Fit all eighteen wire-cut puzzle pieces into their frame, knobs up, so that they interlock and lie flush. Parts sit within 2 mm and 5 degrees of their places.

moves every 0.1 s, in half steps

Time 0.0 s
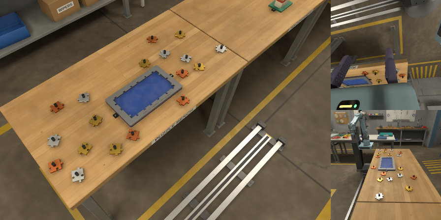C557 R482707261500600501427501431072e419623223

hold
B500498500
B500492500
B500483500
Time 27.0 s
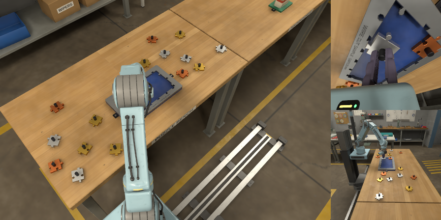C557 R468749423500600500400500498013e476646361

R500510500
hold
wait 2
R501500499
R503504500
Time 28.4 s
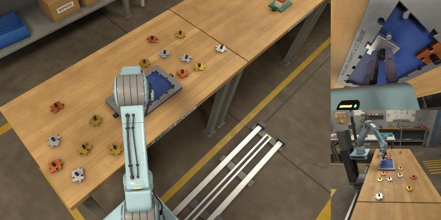C557 R468754423500600500400500499013e475649364

R500506500
hold
hold
R500498500
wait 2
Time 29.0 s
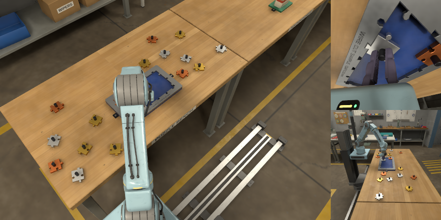C557 R468755423500600500400500499013e475649364

hold
R500500500500500500513
hold
hold
hold
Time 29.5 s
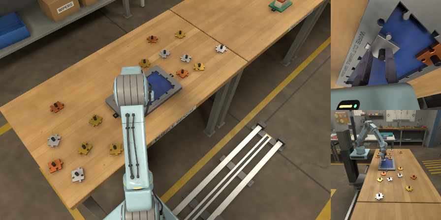C557 R468755423500600500400500499026e475649364

R500496500
R497482500
R489466497500498500500
R473450490500490500500
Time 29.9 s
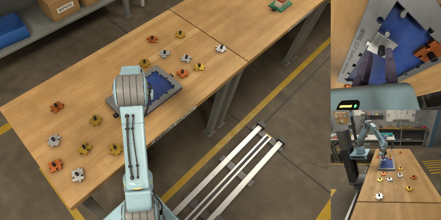C557 R467751422500600500400500498026e475648362

R455450484500480500500
R438466478500474500500
R428484474500470500500
R426494472500468500500
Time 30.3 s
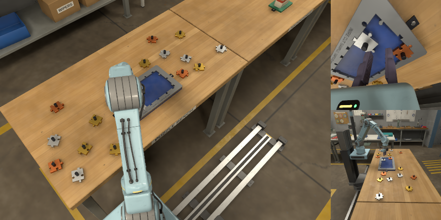C557 R454743418500600500402500479026e470643356

R426496472500468500500
R425498474500470500500
R423500473500470500500
R423500473500468500500
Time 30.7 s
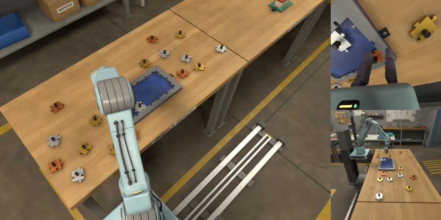C557 R438743411500600500410500457026e464642354

R426502472499468501500
R426502472499470501500
R429506475500474500500
R436510477500482500500
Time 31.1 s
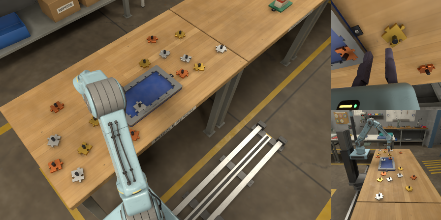C557 R422744405500600500422500437026e457643353

R453514482500492500500
R470516488
R486514494
hold
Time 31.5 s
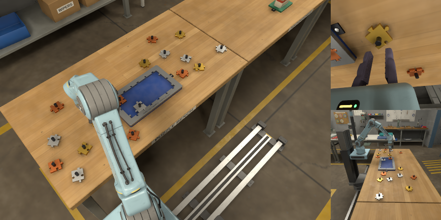C557 R415747403500600500424500435026e453645353

R500502500
hold
hold
R504506501
R510514501
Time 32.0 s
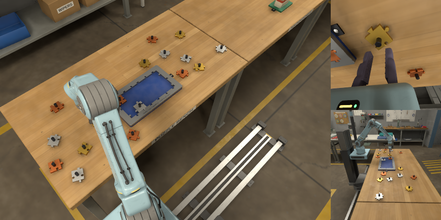C557 R415748403500600500424500435026e453645354

R510524501
R507532501
R504534501
R503532503
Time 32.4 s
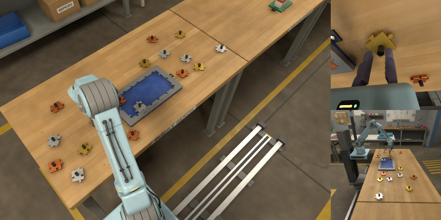C557 R417755403500600500424500435026e452648357

R503522503
R503514503500498500474
R504506501
R501502501
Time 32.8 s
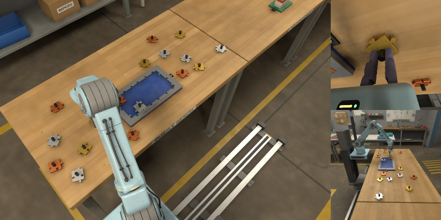C557 R417757404500600500425500434013e452650358

hold
hold
hold
R500496500
R500484500
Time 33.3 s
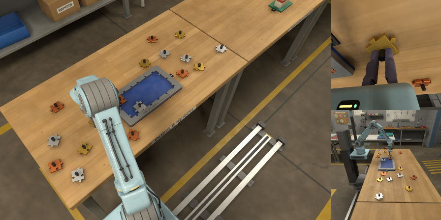C557 R417757404500600500425500434013e452650358

R501468501500504500500
R509454506501520501500
R516448510500538500500
R521454513500550500500
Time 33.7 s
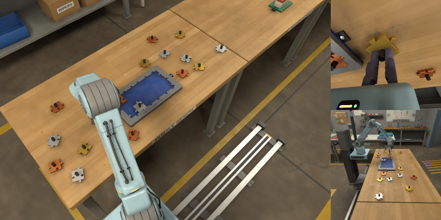C557 R419749405500600500416500446013e454645354

R524468515500554500500
R530478518500556500500
R534482519499556499500e507496499
R536488521499556499500e507498501
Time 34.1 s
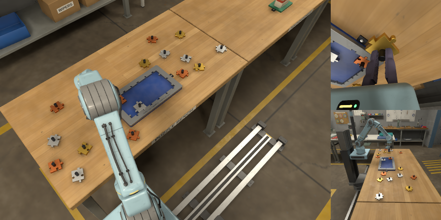C557 R425743408500600500401500486013e455643352

R536492524501556499500e504500501
R536494521501556499500
R536496521500556500500
R536498521500556500500
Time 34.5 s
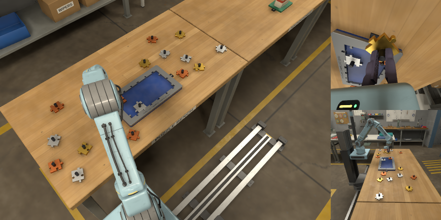C557 R433742413500600500404500529013e456643352

R537500522500556500500
R536500521500556500500
R537500522501558499500
R536502521500556497500
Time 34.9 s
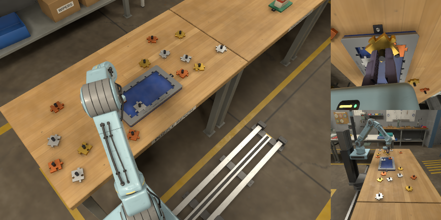C557 R441742418500600500426500567013e455645354

R536504521500556500500
R537506522500556500500
R537510519500552500500
R530520515500540500500
